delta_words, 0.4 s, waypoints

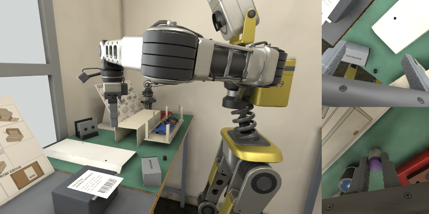R -89 329 1230, 0 100 1, 73 0 68, 20. L -150 164 529, 0 100 0, -25 0 97, 92. Base. Camera 368, 0 23 97, 100 -2 0

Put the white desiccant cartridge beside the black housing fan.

R right 39 up 121 near 73 tipaway 0 close 4 B500500500
